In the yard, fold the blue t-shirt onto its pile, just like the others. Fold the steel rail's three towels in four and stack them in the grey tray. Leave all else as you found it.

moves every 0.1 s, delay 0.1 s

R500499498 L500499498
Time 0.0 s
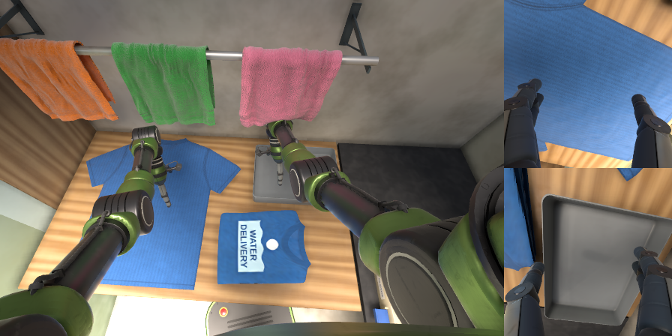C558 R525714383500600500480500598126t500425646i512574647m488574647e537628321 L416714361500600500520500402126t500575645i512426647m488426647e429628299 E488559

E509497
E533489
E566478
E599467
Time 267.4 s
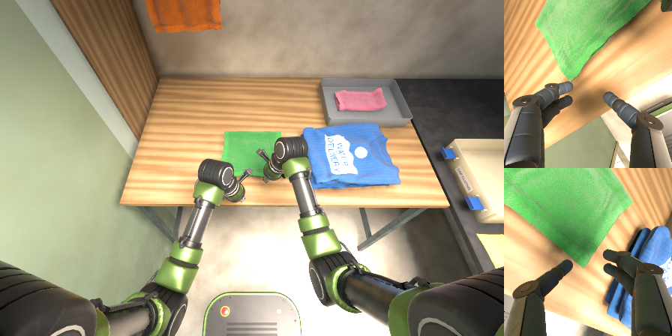C557 R523692374513585552568454558044t500469646i512530647m488530647e547651272 L481693355489583554566547441044t500531646i512470646m488470647e447655256 E500557

R492489489491521509500 L510501472490480490500
R491491488490521509500 L511500471490480490500
R490493487490521509500 L512500470489481490500
R489494487489521510500 L514500469488481490500
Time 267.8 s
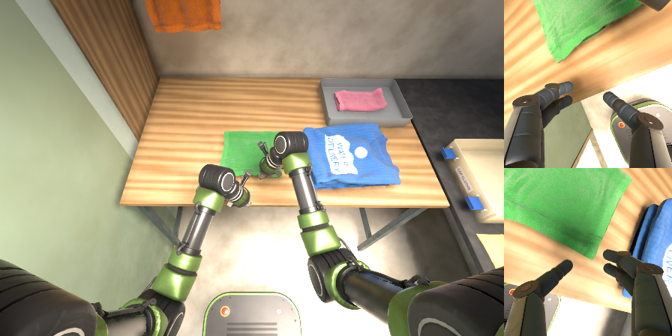C557 R520689371514591540584468543044t500469646i512530647m488530647e547650274 L484694347488589543582534454044t500531646i512470646m488470647e446655252 E500557

R488497487489520510500 L516499468487482490500
R487500486488520510500 L517499467487482490500
R486504485488519509500 L518499467486482491500
R485507484487519509500 L520499466486482491500
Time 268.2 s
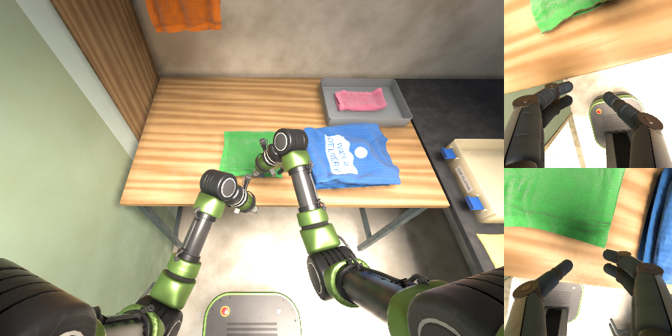C557 R516688367512596525595482526044t500469646i512530647m488530647e547650275 L489694336490596528593519469044t500531646i512470646m488470647e445655249 E500557

R484510484487519509500 L521499465485482491500
R483512484486518509500 L521499466485483492500
R485512486488515508500 L519499470487486493500
R488510489491512506500 L516499476489489494500
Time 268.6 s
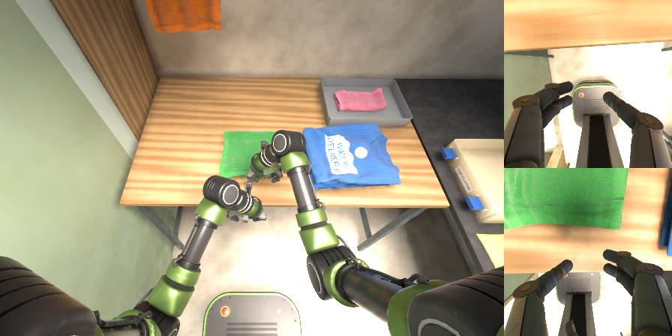C557 R511691362506599509600494507044t500469646i512530647m488530647e546650275 L496694325495599510599506486044t500531646i512470646m488470647e443655246 E500557

R493506493494508504500 L510500485493493496500
R496503496
hold
L500500498
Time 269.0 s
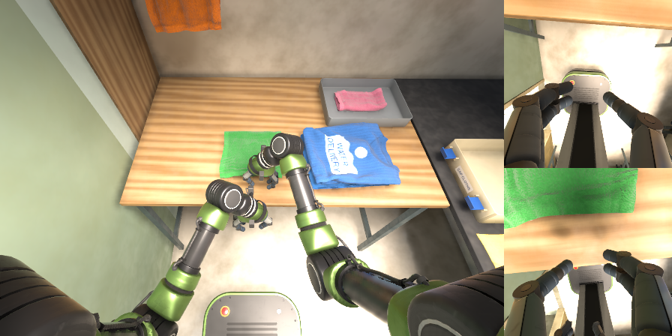C557 R508694359501600500600499496044t500469646i512530647m488530647e546650275 L500694319500600500600500496044t500531646i512470646m488470647e443655245 E500557

hold
hold
B502500500
B509500500
B519500501
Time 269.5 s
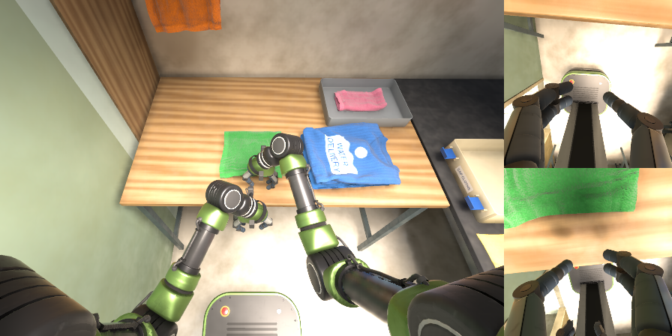C557 R508694359500600500600500496044t500469646i512530647m488530647e546650275 L500694319500600500600500496044t500531646i512470646m488470647e443655245 E500557

B530501502
B538501502
B546501502
B551501503
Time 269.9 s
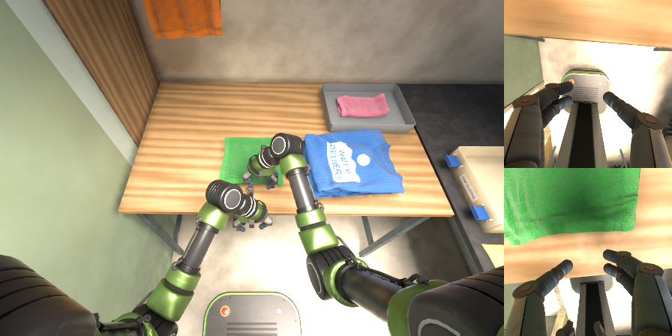C557 R508694360500600500600500496044t500469646i512530647m488530647e546650277 L500694320500600500600500496044t500531646i512470646m488470647e443655246 E500557

B555502503
B557502503
R500499498 B557502503
B555502503
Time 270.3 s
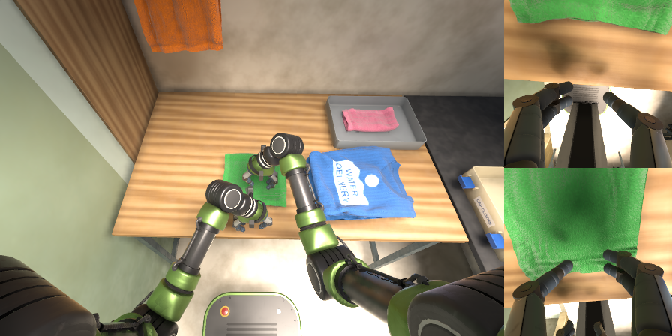C557 R508694359500600500600500496044t500469646i512530647m488530647e546650275 L500694319500600500600500496044t500531646i512470646m488470647e443655245 E500557

B551501503
B546501503
B539501502
B531501502
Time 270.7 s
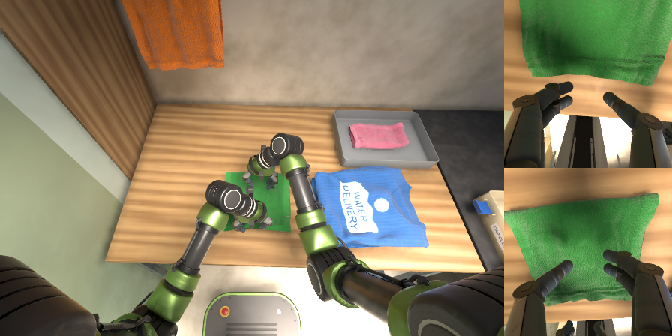C557 R508694358500600500600500496044t500469646i512530647m488530647e546650274 L500694318500600500600500496044t500531646i512470646m488470647e443655243 E500557

B522501501
B512500501
hold
hold
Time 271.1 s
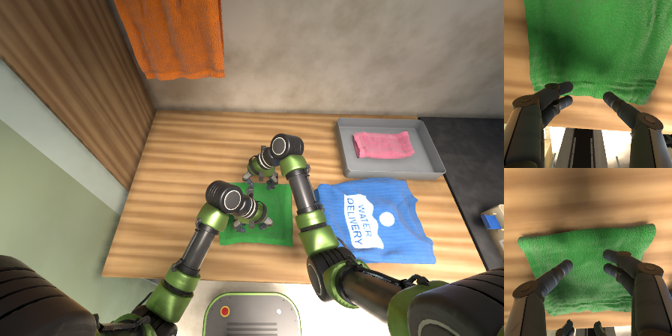C557 R508694358500600500600500496044t500469646i512530647m488530647e547650273 L500694318500600500600500496044t500531646i512470646m488470647e443655242 E500557

hold
hold
hold
hold
